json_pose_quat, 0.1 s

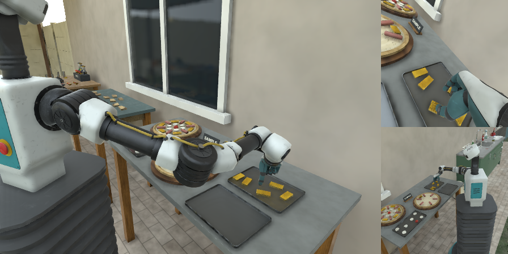R 412 -654 66, 0 12 -99, 100 -2 0, 23, tips 15 20 124, 15 73 126, 6 43 74, -10 40 66, -22 39 60. Base. Camera -414 -672 585, 87 34 -36, 37 -93 0
{"arm": {"position": [0.412, -0.654, 0.066], "rotation": [0.041, -0.713, -0.699, -0.043], "gripper": 0.023, "thumb": [0.015, 0.020, 0.124], "index": [0.015, 0.073, 0.126], "middle": [0.006, 0.043, 0.074], "ring": [-0.010, 0.040, 0.066], "little": [-0.022, 0.039, 0.060]}, "base": [0.000, 0.000, 0.000]}

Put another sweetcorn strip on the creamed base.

{"arm": {"position": [0.399, -0.667, 0.057], "rotation": [0.047, -0.703, -0.708, -0.044], "middle": [0.006, 0.044, 0.074], "little": [-0.021, 0.039, 0.060]}}
